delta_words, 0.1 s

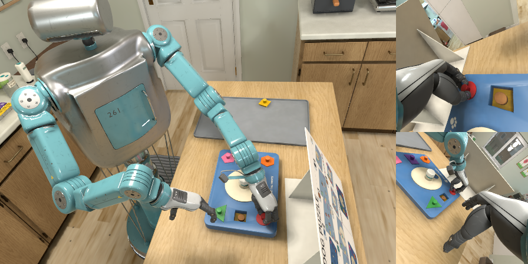R -118 721 416, 0 100 0, 100 0 -5, 96, tips 15 -12 123, 21 106 124, 4 106 125. L 98 834 463, 2 100 -3, -53 3 85, 13, tips 15 -31 123, 24 -60 125, 6 -58 125. Base. Camera 883, -10 68 72, 99 14 0

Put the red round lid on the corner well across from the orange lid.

R right 0t500500500 L down 1 open 18t500510501i500493500m500490500 B500500500
